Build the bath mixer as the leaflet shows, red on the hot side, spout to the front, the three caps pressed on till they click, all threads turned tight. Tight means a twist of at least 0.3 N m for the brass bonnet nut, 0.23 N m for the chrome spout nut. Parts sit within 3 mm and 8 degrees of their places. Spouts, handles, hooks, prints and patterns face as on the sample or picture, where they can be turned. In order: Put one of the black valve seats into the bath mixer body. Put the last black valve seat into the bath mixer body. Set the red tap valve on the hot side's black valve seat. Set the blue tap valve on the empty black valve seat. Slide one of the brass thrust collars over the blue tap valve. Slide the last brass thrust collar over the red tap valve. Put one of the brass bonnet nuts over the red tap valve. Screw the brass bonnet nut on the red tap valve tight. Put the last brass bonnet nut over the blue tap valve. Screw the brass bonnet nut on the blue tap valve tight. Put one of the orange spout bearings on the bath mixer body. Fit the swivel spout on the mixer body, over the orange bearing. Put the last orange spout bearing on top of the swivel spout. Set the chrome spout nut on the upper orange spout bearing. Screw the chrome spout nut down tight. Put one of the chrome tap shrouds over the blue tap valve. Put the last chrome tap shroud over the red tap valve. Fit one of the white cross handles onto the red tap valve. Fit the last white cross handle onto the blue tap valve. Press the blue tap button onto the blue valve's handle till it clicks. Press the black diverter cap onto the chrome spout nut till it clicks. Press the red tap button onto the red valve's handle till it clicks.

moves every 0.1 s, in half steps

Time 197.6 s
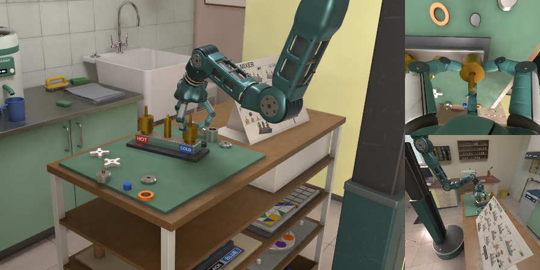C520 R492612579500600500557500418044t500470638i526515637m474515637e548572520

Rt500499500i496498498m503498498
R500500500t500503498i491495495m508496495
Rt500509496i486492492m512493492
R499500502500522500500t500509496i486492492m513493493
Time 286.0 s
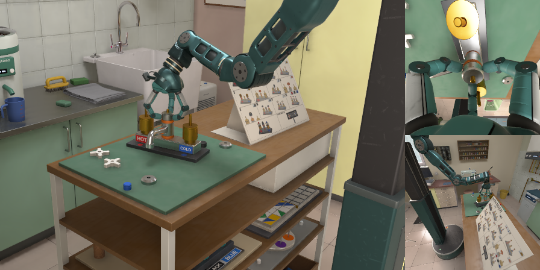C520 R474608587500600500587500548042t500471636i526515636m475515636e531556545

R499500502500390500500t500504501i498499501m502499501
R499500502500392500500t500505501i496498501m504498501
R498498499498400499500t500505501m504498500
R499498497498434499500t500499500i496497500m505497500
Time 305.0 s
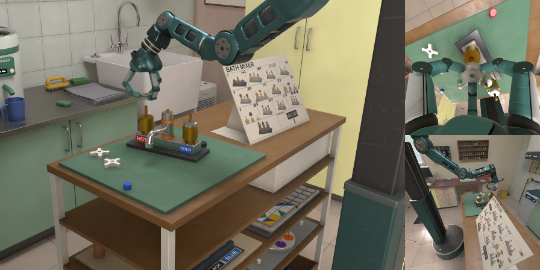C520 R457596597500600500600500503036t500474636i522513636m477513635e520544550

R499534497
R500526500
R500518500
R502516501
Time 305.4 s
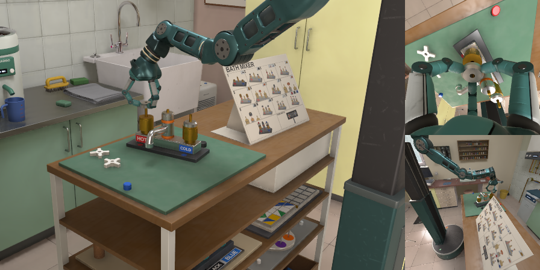C520 R456602597501600500600499503036t500474636i522513636m477513635e520544550

R502520501
R500530500
R500536500
R500532500
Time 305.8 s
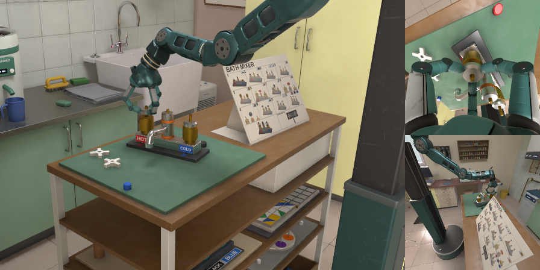C520 R456608597501600500600499503036t500474636i522513636m477513635e520544550

R500522500
R500510500
hold
hold
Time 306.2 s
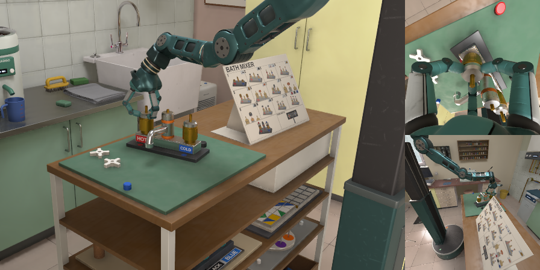C520 R456610597500600500600500503036t500474635i523513636m477513635e519544551

R500502500t500504498i494496497m506496497
R500500500t500500501i499500500m501500500
Rt500499500i501500500m499500500
R500496500t500498500i501501500m499501500
R501484498i501501500m499501500
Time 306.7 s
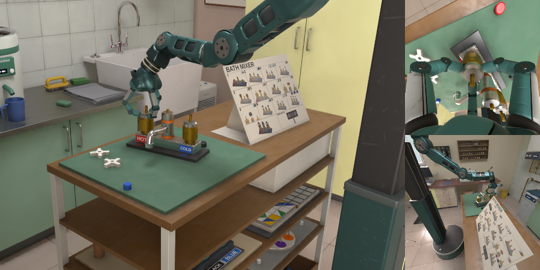C520 R456609597500600500600500503040t500472636i524514636m475514636e520544550

R498472499t500497500i502501500m498501500
R491464495499496502500t500496501i504502501m497502501
R481460487499492502500t500498500i502501500m498501500
R466446476501486503500t500497502i504502503m496502503
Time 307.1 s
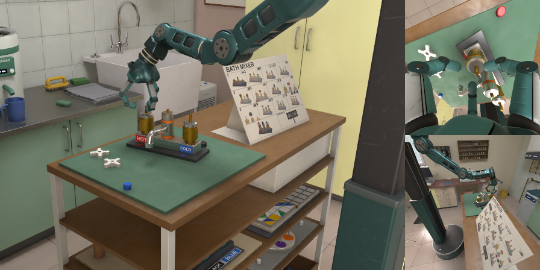C520 R454602595499600500600501507046t500469636i527516637m473516636e519544550

R452434469501482503500
R443426463501478503500
R440426460501476503500
R440426458503476503500
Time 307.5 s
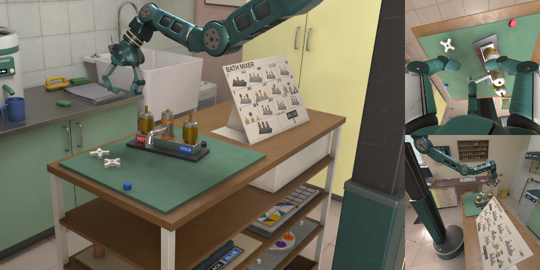C520 R442586587497600501597503523051t500467638i529517639m470517639e512538549

R438426458503476503500
R438424460501474503500
R438426460501474503500
R442430461503476503500
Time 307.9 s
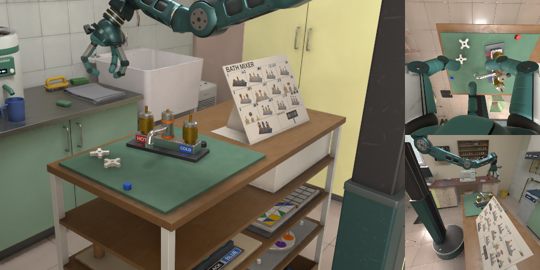C520 R429571579495600503591504541051t500467638i529517639m470517639e503526547

R447438465503480503500
R458452473502484501500
R474468483500490500500
R488484492
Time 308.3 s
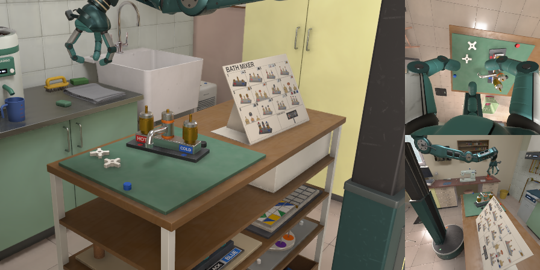C520 R421562574494600503587504550051t500467638i529517639m470517639e496513546

R496496499499498502500
hold
hold
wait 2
R500502500
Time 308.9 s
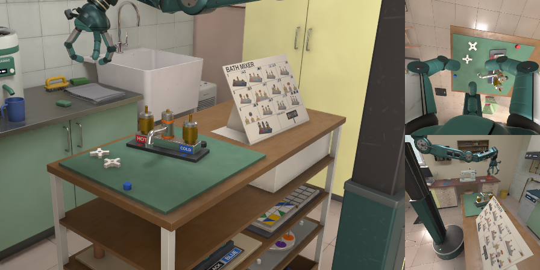C520 R421562574493600503586504550051t500467638i529517639m470517639e496512546

R500508500e500510500
R500518500e500520500
R500526500e500530500
R500534500e500536500
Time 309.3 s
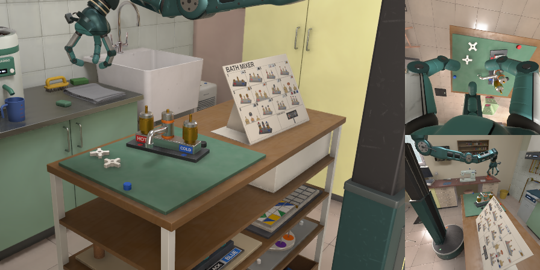C520 R421565574493600503586504550051t500467638i529517639m470517639e496516546

R500544500e500542500
R500552500e501546498
R500556500e501548498
R500552500e501548498
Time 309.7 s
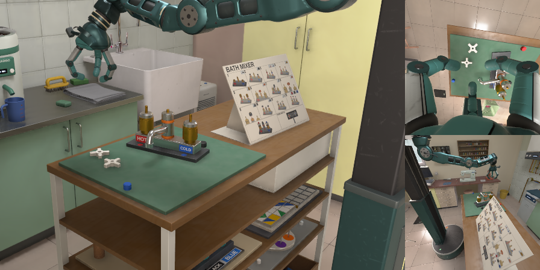C520 R421576574493600503586504550051t500467638i529517639m470517639e496525546

R500546500e500546500
R500542500e500546500
R500544500e500546500
R500546500e500546500
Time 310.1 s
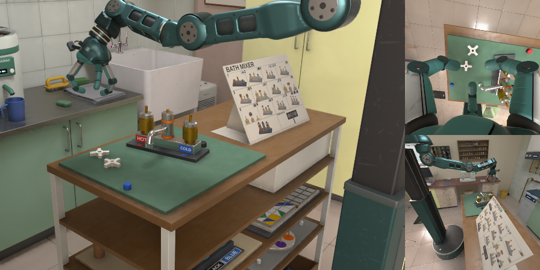C520 R421586574493600503586504550051t500467638i529517639m470517639e496535546

R500546500e500546500
R500546500e500546500
R502544501e500546500
R502544501e500544500
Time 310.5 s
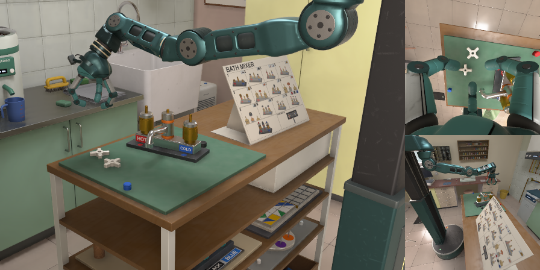C520 R421595574493600503586504550051t500467638i529517639m470517639e496545546

R500542500e500542500
R500542500e498542499
R500542500e498544499
R500544500e500544500
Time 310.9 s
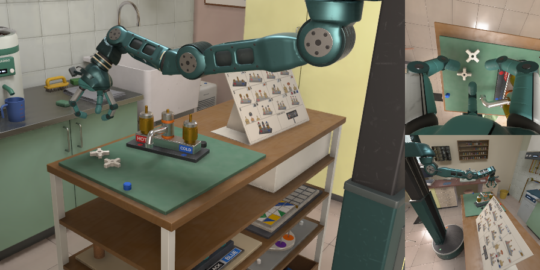C520 R421604574493600503586504550051t500467638i529517639m470517639e496554546

R500542500e500542500
R500542500e500540500
R500540500e500540500
R500540500e500542500
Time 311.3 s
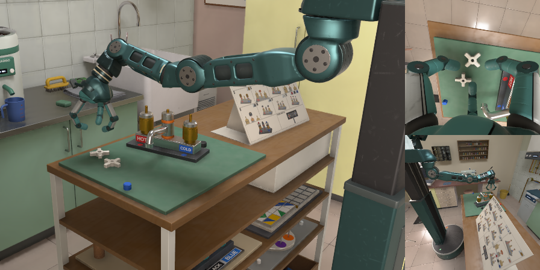C520 R421613574493600503586504550051t500467638i529517639m470517639e496563546

R500540500e500544500
R500542500e500544500
R500542500e500544500
R500538500e500542500
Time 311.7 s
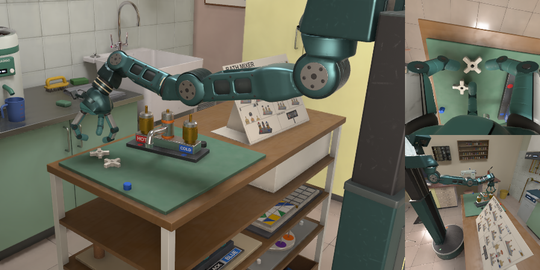C520 R421622574493600503586504550051t500467638i529517639m470517639e496572546

R500528500e498538499
R500518500e498524499
Re500510500
hold
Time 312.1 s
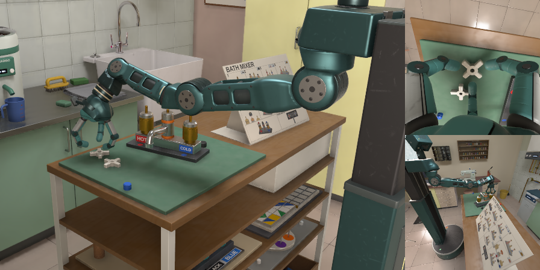C520 R421626574493600503586504550051t500467638i529517639m470517639e496577546

hold
hold
R500514500
R500526500
R500532500
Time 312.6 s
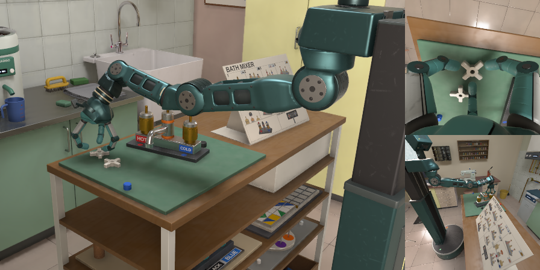C520 R421629574493600503586504550051t500467638i529517639m470517639e496578546

R500530500t500499501i500500499
R500524500
R502516501
hold
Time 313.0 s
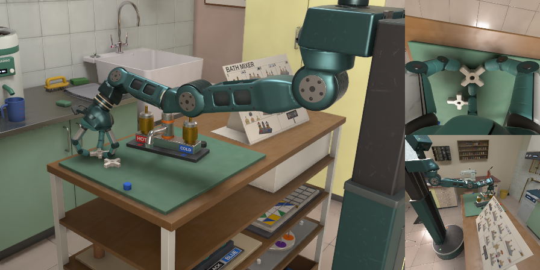C520 R421633574493600503586504550052t500466639i529517639m470517638e496578546

R500506500
Rm500500501
hold
Rt500503498i498499498m503499499
Rt500505498i496497498m504497499
Rt500505498
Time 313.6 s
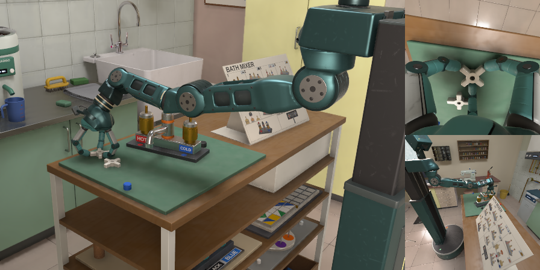C520 R421634573493600503586504550047t500468637i528516637m473516637e496579546

Ri496498499
Rt500499500i496498498m504498498
Rt500506497i488493493m512493493
Rt500513494i481489488m519489487
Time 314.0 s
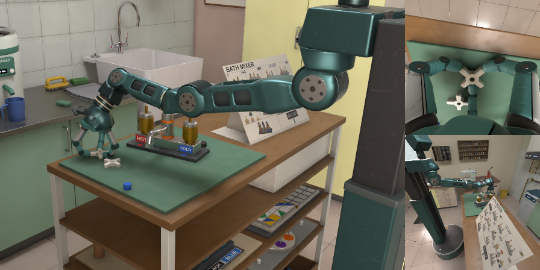C520 R421634573493600503586504550043t500470637i525515636m474515636e496579546

Rt500515493i480488486m521488486
hold
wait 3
R500498500
hold
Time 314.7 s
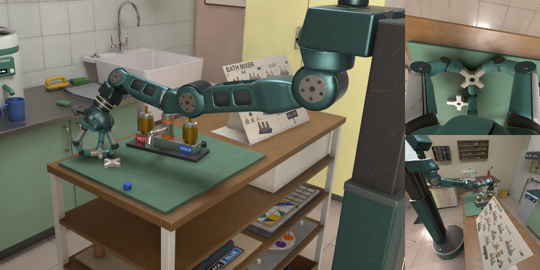C520 R421634574493600503586504550042t500471637i525514636m474515636e496579546

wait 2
R500498500
R500492500e498490499
R500482500e498478499
R500470500e498468499
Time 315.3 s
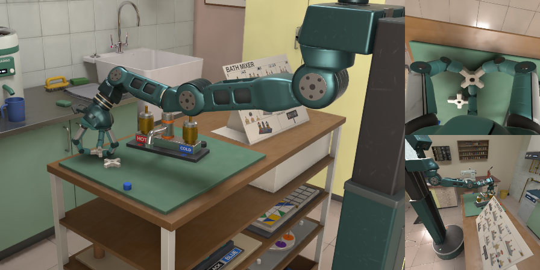C520 R421632574493600503586504550042t500471637i525514636m474515636e496577546

R500462500e500462500
R500454500e500458500
R502446501e498456499
R502444501e500454500
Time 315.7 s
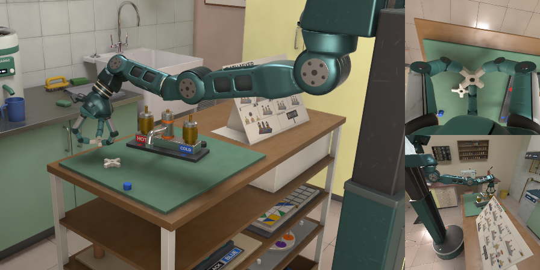C520 R421622574493600503586504550042t500471637i525514636m474515636e496568546

R500448500501500498500e501452498
R501462498e498460499
R501466498e500466500
R500468500e502466501
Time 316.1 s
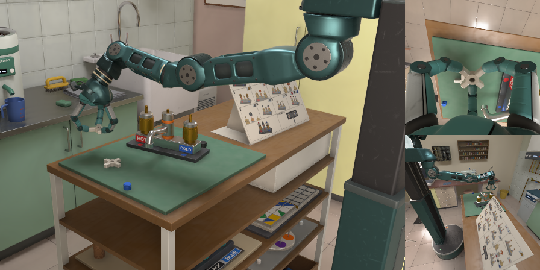C520 R421613573494600503586504550042t500471637i525514636m474515636e496560546

R499464502e500464500
R500466500e500468500
R500470500e502470501
R500472500e502470501
